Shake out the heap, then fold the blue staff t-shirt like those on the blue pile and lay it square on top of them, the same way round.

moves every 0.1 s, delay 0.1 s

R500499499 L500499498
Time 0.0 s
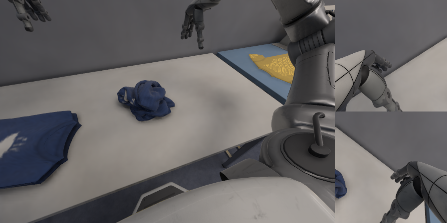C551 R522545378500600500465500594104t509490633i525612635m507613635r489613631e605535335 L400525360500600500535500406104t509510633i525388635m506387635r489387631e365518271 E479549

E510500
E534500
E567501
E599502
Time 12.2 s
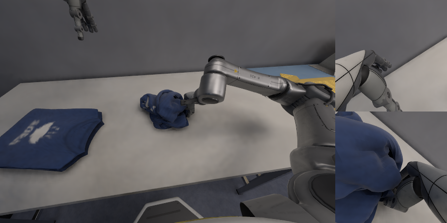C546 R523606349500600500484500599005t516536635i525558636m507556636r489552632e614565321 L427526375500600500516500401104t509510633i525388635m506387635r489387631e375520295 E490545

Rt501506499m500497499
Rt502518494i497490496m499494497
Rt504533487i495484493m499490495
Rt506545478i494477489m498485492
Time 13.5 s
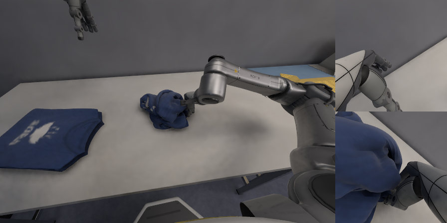C546 R523605349500600500484500599000t516538635i525554636m509555637r489552632e614565321 L427526375500600500516500401104t509510633i525388635m506387635r489387631e375519295 E490545

R500501499t506544478
Rt506544478
R500500499t506544478
Rt506544478
Rt506544478
Rt506544478
Rt506544478
Rt506544478
Rt506544478
R500501499t506544478
Rt506544478
R500500499t506544478
Rt506544478
Rt506544478
Rt506544478
Rt506544478
Rt506544478
Rt506544478
R501496500t506544478
R503488502t506544478
R505481503t506544478
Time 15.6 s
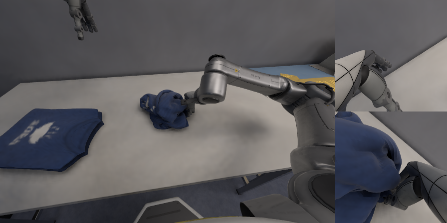C547 R524604349500600500484500599000t516539635i525554636m510556637r489552632e614565321 L427526375500600500516500401104t509510633i525388635m506387635r489387631e375519295 E490545

R505478504t506544478
R505477503t506544478
R506477504t506544478
R507475505501500500500t506544478
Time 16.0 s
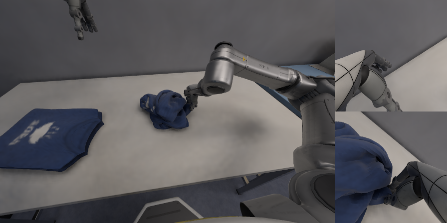C547 R526595351500600500484500599000t516539635i525554636m510556637r489552632e616559320 L427526375500600500516500401104t509510633i525388635m506387635r489387631e375519295 E490545

R507469505503500500500t506544478
R507463505505500501500t506544478
R507461505506500501500t506544478
R508461505506499501500t506544478
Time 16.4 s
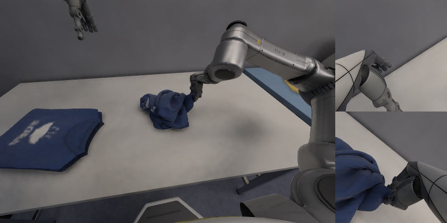C547 R529582354499600505484495599000t516539635i525554636m510556637r489552632e618552318 L427526375500600500516500401104t509510633i525388635m506387635r489387631e375519295 E490545

R508461505505500501500t506544478
R508461506505500501500t506544478
R507461506506500501500t506544478
R506467504505500501500t506544477
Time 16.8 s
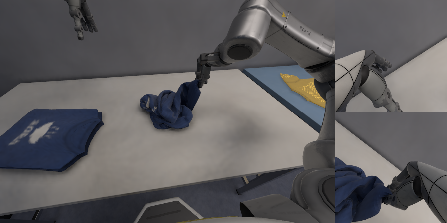C547 R532566357498599513484487598000t516539635i525554636m510556637r489552632e621544316 L427526375500600500516500401104t509510633i525388635m506387635r489387631e375519295 E490545

R503481501503500500500t506544477
R501494500t506544478
Rt506543478
Rt506544478
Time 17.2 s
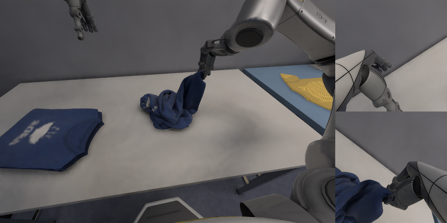C547 R534559358498599517484483597000t517539635i525554636m510556637r489552632e621540314 L427526375500600500516500401104t509510633i525388635m506387635r489387631e375519295 E490545

Rt506544478m495483491
Rt506544478
Rt506544478
Rt506544478m495483491
Rt506544478
Rt506544478
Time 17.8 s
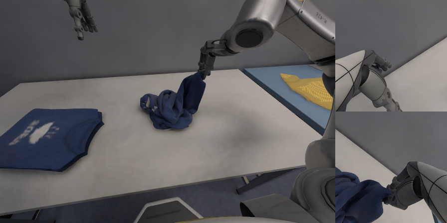C547 R534559358498599517484483597000t517539635i525554636m509557638r489552632e621540314 L427526375500600500516500401104t509510633i525388635m506387635r489387631e375519295 E490545

R500496499t506544478e499501502 L500496499e501498502
R500491499t506544478e499497502 L500491499e501493502
R499486499t506544478e499489501 L500486498e501488501
R499481498t506544478e499484501 L500481498e501484501
